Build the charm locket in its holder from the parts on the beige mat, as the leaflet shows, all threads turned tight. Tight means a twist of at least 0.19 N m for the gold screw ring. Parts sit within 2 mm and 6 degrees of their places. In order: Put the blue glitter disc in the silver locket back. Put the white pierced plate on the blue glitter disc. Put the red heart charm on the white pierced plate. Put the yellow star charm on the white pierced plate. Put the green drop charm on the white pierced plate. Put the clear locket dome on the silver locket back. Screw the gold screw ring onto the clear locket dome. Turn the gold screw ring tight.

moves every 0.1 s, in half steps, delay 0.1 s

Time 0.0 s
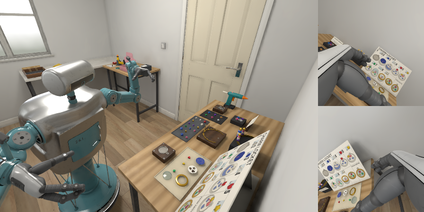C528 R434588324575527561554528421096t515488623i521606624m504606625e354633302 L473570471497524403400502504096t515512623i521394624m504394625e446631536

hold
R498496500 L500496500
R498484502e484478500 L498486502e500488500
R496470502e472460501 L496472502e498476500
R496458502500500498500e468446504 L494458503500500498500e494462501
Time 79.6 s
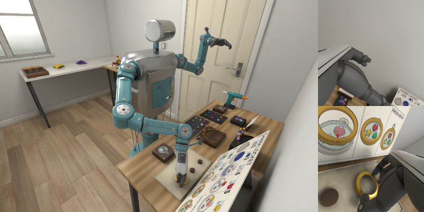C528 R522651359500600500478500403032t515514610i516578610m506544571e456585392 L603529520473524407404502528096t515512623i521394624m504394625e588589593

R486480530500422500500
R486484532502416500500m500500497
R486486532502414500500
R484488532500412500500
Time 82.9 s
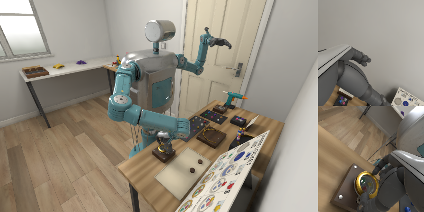C528 R503642399500600501441499581032t516514610i516578610m506545563e455572388 L603529520473524407404502528096t515512623i521394624m504394625e588588594

R498508502498500500500
R500508500
R500508500
R500506500
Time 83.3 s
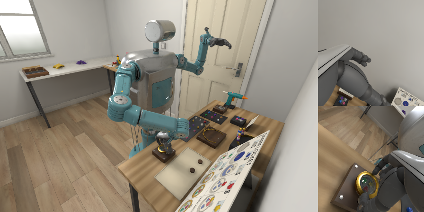C528 R503643399500600499441501581032t516514610i516578610m506545563e455573388 L603529520473524407404502528096t515512623i521394624m504394625e588589594

R500504500
hold
R500502500
hold
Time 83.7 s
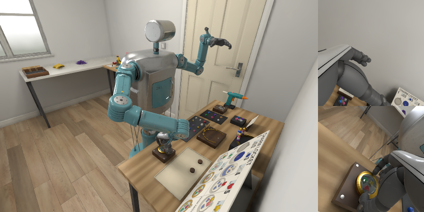C528 R503644399500600499441501581032t516514610i516579610m506545563e455573388 L603529520473524407404502528096t515512623i521394624m504394625e588589594

hold
R500502498502512500500
R500502498502528500500
R500502500502560500500
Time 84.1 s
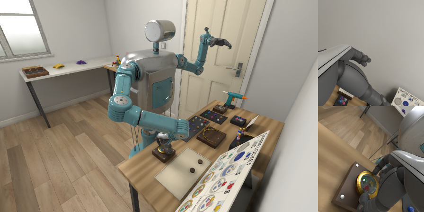C528 R503644399500600500443501582032t515514610i516579610m506545563e455573388 L603529520473524407404502528096t515512623i521394624m504394625e588589594

R500502500500590500500
R498502500500608500500e416496506
R498502498502610500500
R500502498502610500500
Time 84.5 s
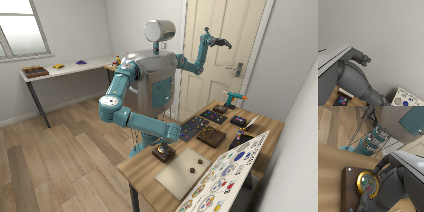C528 R503644399500600499496501600032t515514609i516579609m506545563e443574389 L603529520473524407404502528096t515512623i521394624m504394625e588589593

R500502498502612500500e410480519
R498502498500612500500
R498502498500608500500
R498502500500594498500
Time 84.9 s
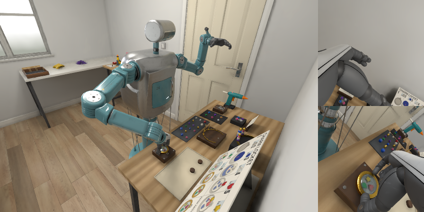C528 R503644399499600499568501574032t515515609i516579609m506545563e425570392 L603529520473524407404502528096t515512623i521394624m504394625e588589593

R498502500502580498500
R498502500502570498500
R498502500500566500500
R498502502500566500500
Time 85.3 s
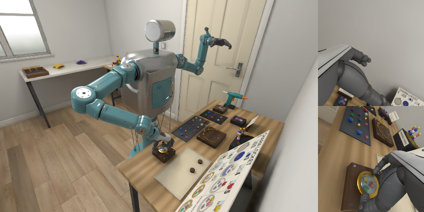C528 R503644399500600500597500522032t515515609i516579609m506545563e415567396 L603529520473524407404502528096t515512623i521394624m504394625e588589593

R500502502502566500500
R500502502502570500500t502504500i500495499
R500502502500578500500
R500502500498586498500
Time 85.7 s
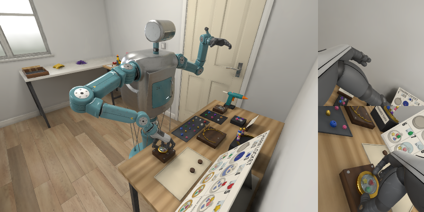C528 R503645399499600501597501475032t515515609i516579609m506545563e413568398 L603529520473524407404502528096t515512623i521394624m504394625e588589593

R500502500500596498500
R502502500500604500500
R502502500500610500500e590558477
R500502500498612500500
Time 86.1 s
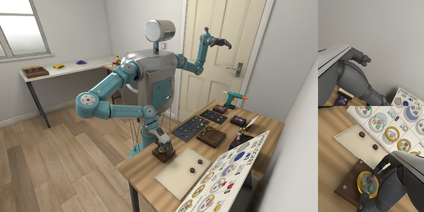C528 R503644399500600501568500427032t516515609i516579609m506545563e420576395 L603529520473524407404502528096t515512623i521394624m504394625e588589593

R500502500498610502500
R500502500500610502500e603556500
R502504502500602502500e601512490
R502502502500592502500e598466480
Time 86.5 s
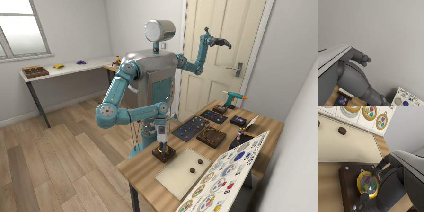C528 R503644399501600501487501401032t516514610i516578609m506545563e440588393 L603529520473524407404502528096t515512623i521394624m504394625e588589594

R502502500500578504500e580454482
R500502500500560504500e555468491
R500500500500538502500
R500502500500518502500
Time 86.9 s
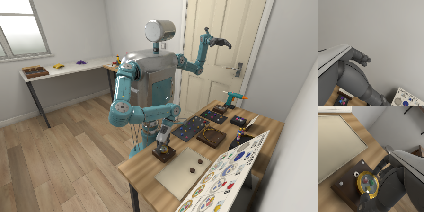C528 R503645399501600500437501423032t515515609i516579609m506545563e455581390 L603529520473524407404502528096t515512623i521394624m504394625e588588593

hold
hold
R502498500500498500500t501502500i500497499
R500494500500494500500t500501500i500499500e500488496
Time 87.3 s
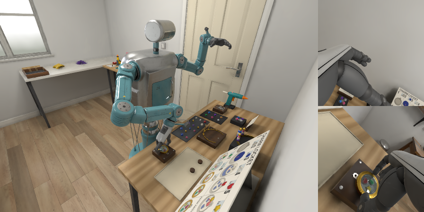C528 R503644399500600500430500428032t516514610i516579609m506545563e457581390 L603529520473524407404502528096t515512623i521394624m504394625e588589593

R500488500500482502500t500499501i500501501
R500482502500466502500t499499502i500502503
R500480500500432500500t500497505i500504506m500500501
R500484498500398500500t500498503m500499505e440460491
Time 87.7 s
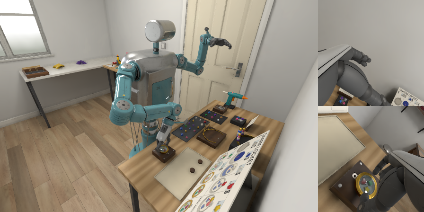C528 R503642399500600500440500420033t516514611i515580611m506545563e456578390 L603529520473524407404502528096t515512623i521394624m504394625e588589593

R500490500500382500500t500498502m500498507e417454494
R500496502500386500500i500501500m500498508e404460504
R500498502500426500500m500500506
R498500500500470500500t500499500m500501504
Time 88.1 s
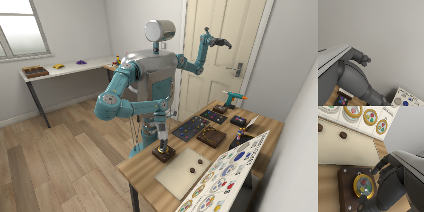C528 R503640399500600500512500401036t516511614i515583615m506543569e440570388 L603529520473524407404502528096t515512623i521394624m504394625e588589593

R500502500500494500500m500501503
hold
hold
Rt500499501i500501502
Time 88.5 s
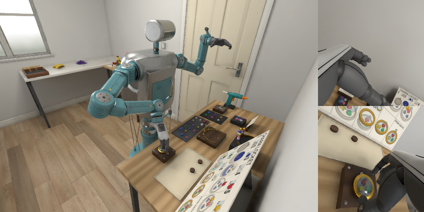C528 R503640399500600500526500403038t516510614i515584615m506543574e436569389 L603529520473524407404502528096t515512623i521394624m504394625e588589593

Rt500495505i499506506
Rt502488509i499514509
Rt499482508i500515507
Rt498484504i501512503
Rt500490501i501505501
